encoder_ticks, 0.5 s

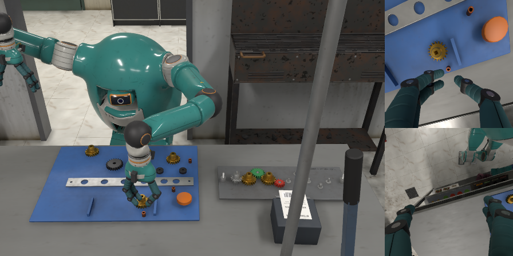R joints 138 111 -72 131 128 -108 -33, 301 -319 211, 0 0 -100, 0 100 0, 126, tips 0 -75 146, 12 74 147, -12 74 147. L joints 109 63 -67 69 -87 97 114, 625 279 76, 2 -1 -100, 14 99 -1, 18, tips 0 19 145, 12 -17 147, -12 -17 147. Torso joints 389. Base. Camera 1402 625 902, -80 -20 -56, -24 97 0
3618,3311,1224,3542,3506,823,1668,126,0,-75,146,12,74,147,-12,74,147,3291,2763,1280,2833,1062,3151,3339,18,0,19,145,12,-17,147,-12,-17,147,389,0,0,2048

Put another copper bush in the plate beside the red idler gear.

3618,3311,1224,3542,3506,823,1667,126,0,-75,146,12,74,147,-12,74,147,3248,2756,1268,2855,1040,3110,3354,18,0,19,146,12,-17,147,-12,-16,146,389,0,0,2048
